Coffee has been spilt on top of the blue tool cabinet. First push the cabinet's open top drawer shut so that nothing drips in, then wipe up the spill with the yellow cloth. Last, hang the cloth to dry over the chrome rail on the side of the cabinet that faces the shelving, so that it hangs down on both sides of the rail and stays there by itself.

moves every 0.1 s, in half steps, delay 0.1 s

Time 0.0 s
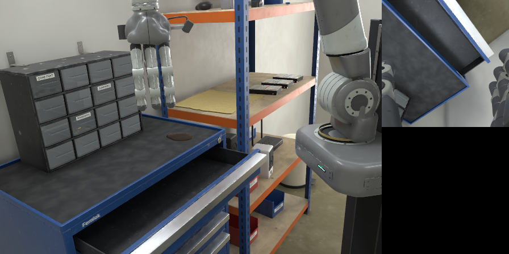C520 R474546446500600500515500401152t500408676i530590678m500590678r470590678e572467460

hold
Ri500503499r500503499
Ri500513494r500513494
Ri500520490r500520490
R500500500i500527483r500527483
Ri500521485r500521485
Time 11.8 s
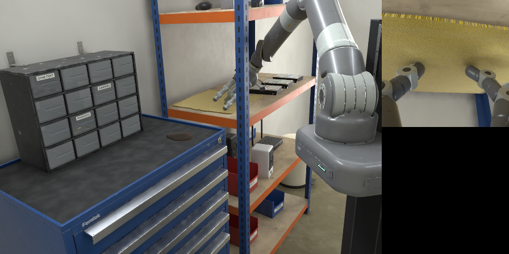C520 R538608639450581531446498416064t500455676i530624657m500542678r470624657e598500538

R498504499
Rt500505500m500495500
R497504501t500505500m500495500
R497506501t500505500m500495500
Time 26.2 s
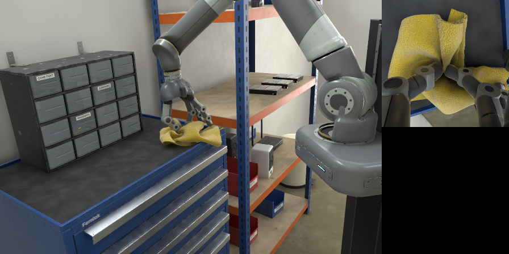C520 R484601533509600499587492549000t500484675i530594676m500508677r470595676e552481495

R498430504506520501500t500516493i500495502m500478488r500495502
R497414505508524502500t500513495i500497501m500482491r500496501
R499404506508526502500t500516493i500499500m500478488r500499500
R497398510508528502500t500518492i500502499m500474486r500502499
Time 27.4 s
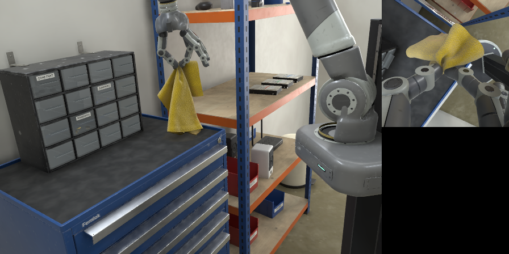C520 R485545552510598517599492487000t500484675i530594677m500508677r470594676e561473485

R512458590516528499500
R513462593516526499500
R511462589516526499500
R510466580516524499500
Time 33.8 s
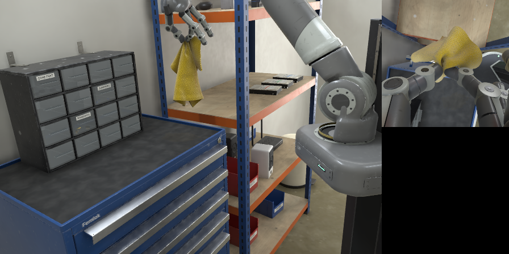C520 R490529586520593532588498452000t500484675i530594677m500508677r470594676e547485499

hold
hold
hold
hold
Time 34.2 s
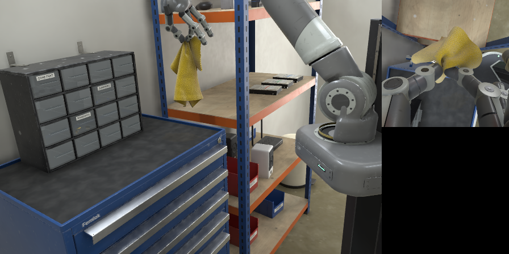C520 R490529586520593532588498452000t500484675i530594677m500508677r470594676e547485499

hold
hold
hold
hold
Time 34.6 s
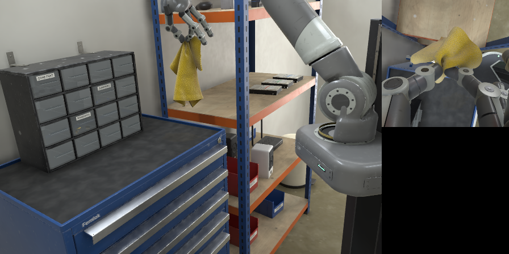C520 R490529586520593532588497452000t500484675i530594677m500508677r470594676e547485499

hold
hold
hold
hold
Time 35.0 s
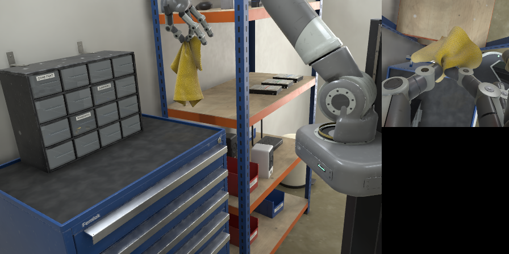C520 R490529586520593532588497452000t500484675i530594677m500508677r470594676e547485499

hold
hold
hold
hold
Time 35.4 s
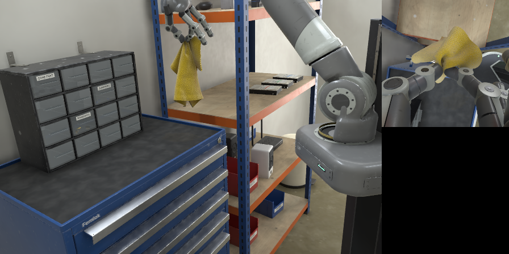C520 R490529586520593532588497452000t500484675i530594677m500508677r470594676e547485499

hold
hold
hold
hold
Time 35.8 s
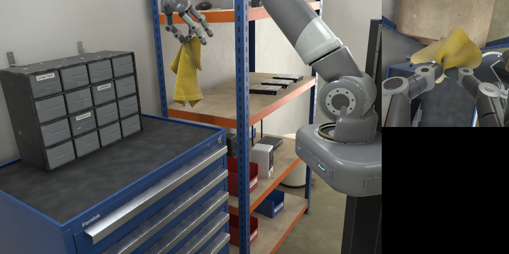C520 R490529586520593532588498452000t500484675i530594677m500508677r470594676e547485499

hold
hold
hold
hold
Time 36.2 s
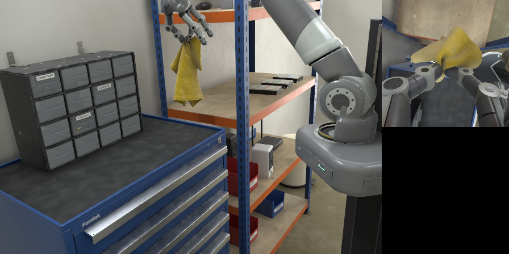C520 R490529586520593532588498452000t500484675i530594677m500508677r470594676e547485499

hold
hold
hold
hold
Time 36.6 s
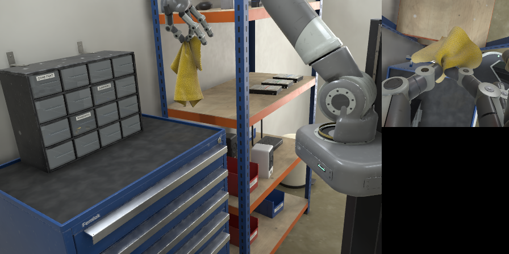C520 R490529586520593532588497452000t500484675i530594677m500508677r470594676e547485499

hold
hold
hold
hold
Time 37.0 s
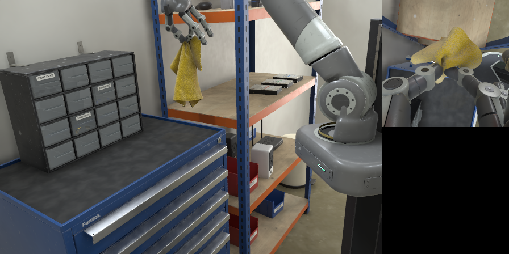C520 R490529586520593532588498452000t500484675i530594677m500508677r470594676e547485499

hold
hold
hold
hold
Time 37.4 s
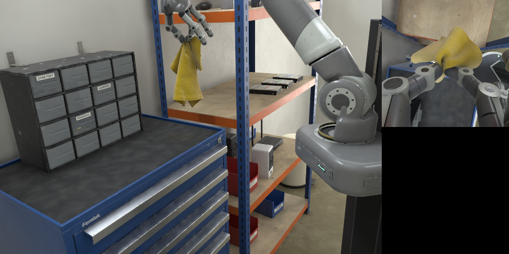C520 R490529586520593532588498452000t500484675i530594677m500508677r470594676e547485499

hold
hold
hold
hold
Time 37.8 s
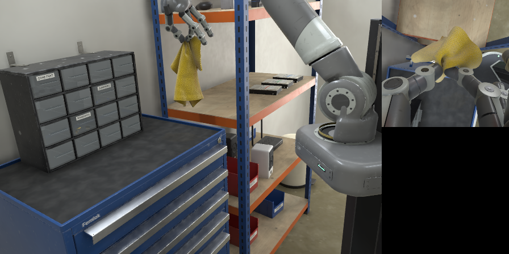C520 R490529586520593532588498452000t500484675i530594677m500508677r470594676e547485499

hold
hold
hold
hold
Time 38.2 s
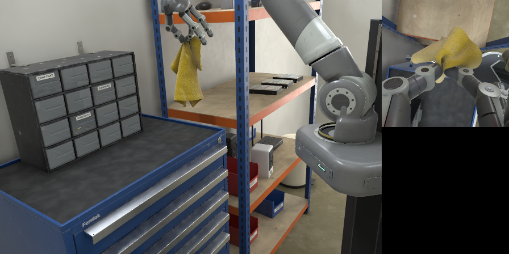C520 R490529586520593532588498452000t500484675i530594677m500508677r470594676e547485499

hold
R500502500500498500500
R500506500500492500500
R501512498500486500500
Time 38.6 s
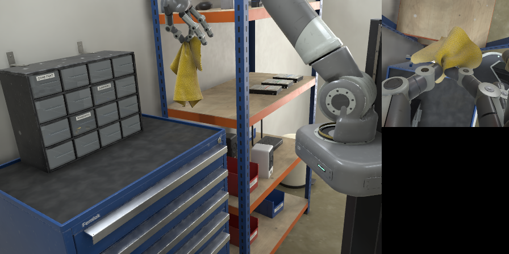C520 R490530586520593532588497452000t500484675i530594677m500508677r470594676e547485499

R500516496500480500500
R498522495499472502500
R497526496499468502500
R500526496499466502500e539478492
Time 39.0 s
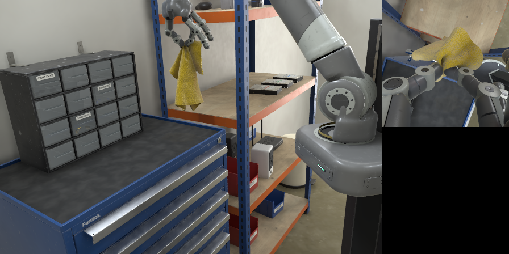C520 R490533586515593534594497467000t500484675i530594677m500508677r470594676e552481496

R500528496499464502500
R500528496499464502500
R498528495499464502500
R498528495499464502500
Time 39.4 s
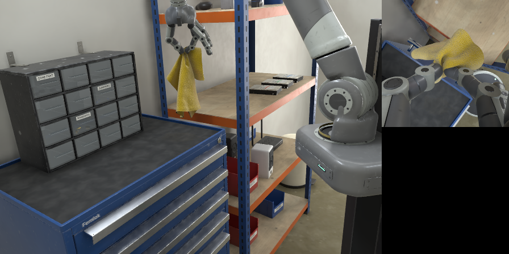C520 R489541585503593536600498496000t500484675i530594677m500508677r470594676e559477494

R499528497499464502500
R501528498499466502500
R499528497499466502500
R500528496499464502500
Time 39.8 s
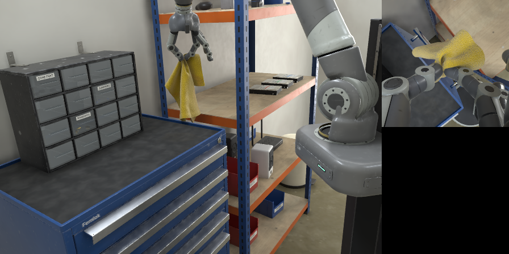C520 R488547584493593535597499523000t500484675i530594677m500508676r470594676e565474493

R501526498499466502500
R501522498499470502500
R499520497499476502500
R499514497499484502500
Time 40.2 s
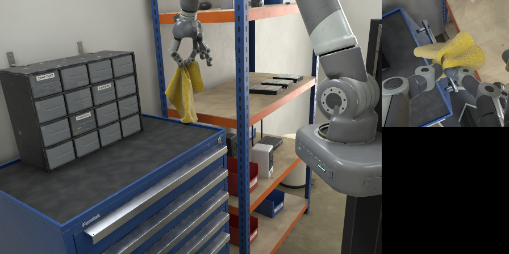C520 R488552584485593532590499544000t500484675i530594677m500508676r470594676e568473493

R501508498499490502500t500523488m500467480
Rt500518492i500497501m500474486r500497501
R500500500500498500500t500512495i500496502m500482492r500496502
Rt500511496i500498501m500484493r500498501
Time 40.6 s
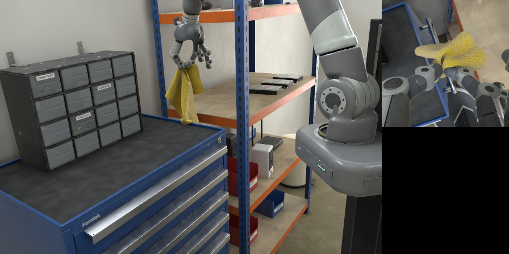C520 R488555584481593530585500552000t500484675i530593677m500508677r470593677e570473493

Ri500501500m500483492r500501500
Rt500512495i500502499r500502499
Ri500502499r500502499
Rr500502499
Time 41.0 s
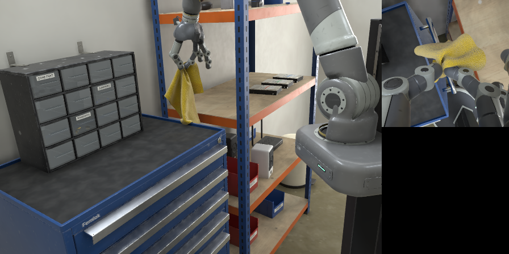C520 R488555584481593530585500552001t500483676i530593677m500508677r470593677e570473493

Ri500501499
hold
hold
Ri500501500
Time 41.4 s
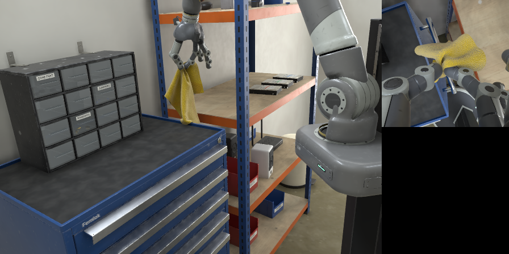C520 R488555584481593530585500552001t500483676i530593676m500508677r470594677e569473493

hold
hold
hold
hold
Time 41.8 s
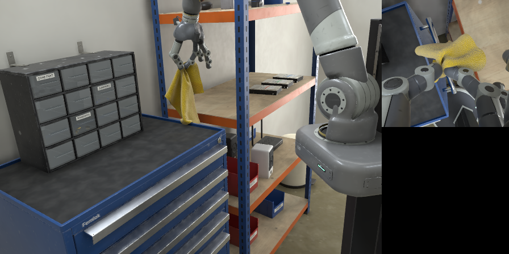C520 R488555584481593530585500552001t500483676i530595676m500508677r470594677e569473493

hold
hold
hold
hold
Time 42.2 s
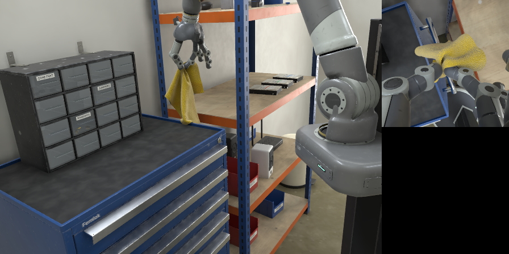C520 R488555584481593530585500552001t500483676i530595676m500508677r470594677e569473493

hold
hold
hold
hold
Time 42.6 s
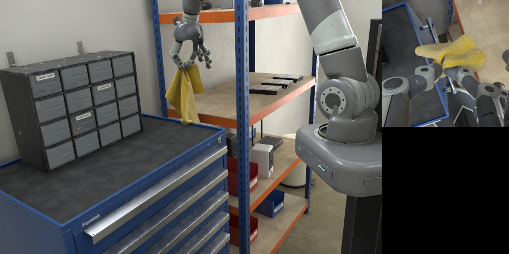C520 R488555584481593530585500552001t500483676i530595676m500508677r470594677e569473493

hold
hold
hold
hold
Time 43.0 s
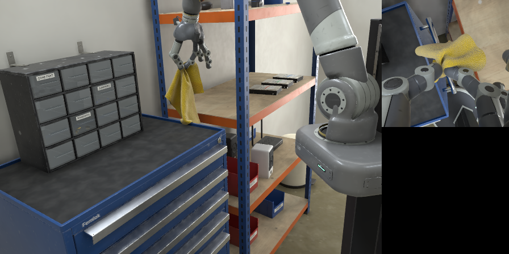C520 R488555584481593530585500552001t500483676i530595676m500508677r470594677e569473493

hold
hold
hold
hold
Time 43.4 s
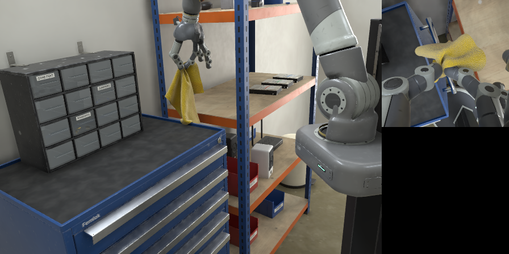C520 R488555584481593530585500552001t500483676i530595676m500508677r470594677e569473493

hold
hold
hold
hold
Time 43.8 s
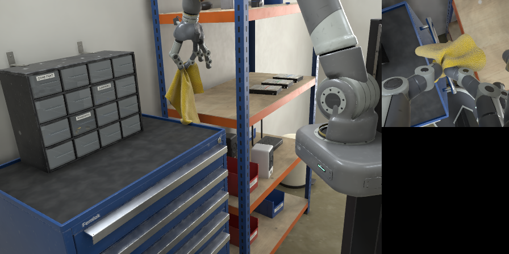C520 R488555584481593530585500552001t500483676i530595676m500508677r470594677e569473493

hold
hold
hold
R488500492500496500500
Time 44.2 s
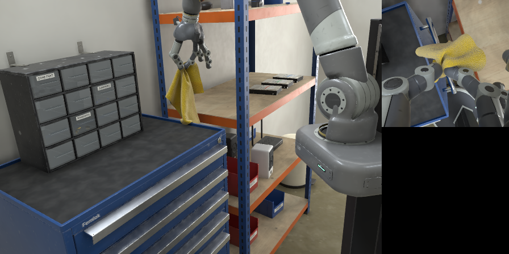C520 R488555584481593530585500552001t500484676i530595676m500508677r470594677e569473493

R476498486500492500500
R464498478500490500500
R457498473500488500500
R454496471500486500500
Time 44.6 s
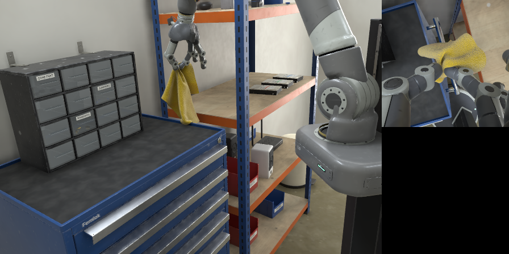C520 R482554580479593529582500557001t500483676i530595676m500508677r470594677e568473494

R451496472500484500500
R451496472500486500500
R454498471500486500500e489508508
R463498476502488501500
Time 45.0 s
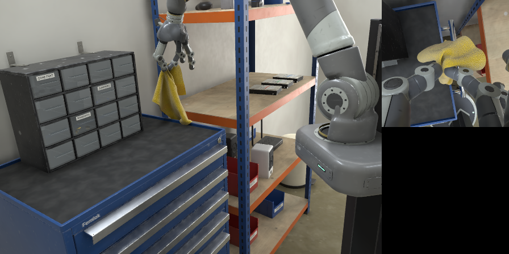C520 R471554574477594527575500566001t500483676i530595676m500508677r470594677e564475494

R474496485501492503500
R485496490499494502500
hold
hold
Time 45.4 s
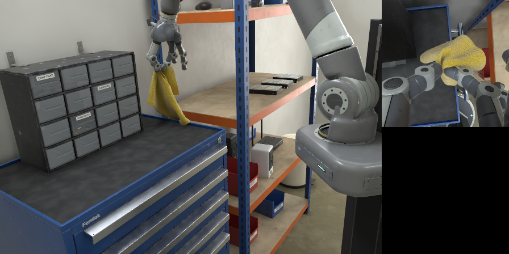C520 R466553571475593526571500570001t500483676i530595676m500508677r470594677e563476496

hold
hold
hold
R500500500
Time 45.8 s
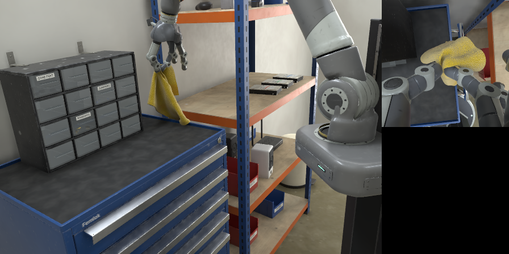C520 R466553571475593525571500570001t500483676i530595676m500508677r470594677e563476496

hold
hold
hold
hold
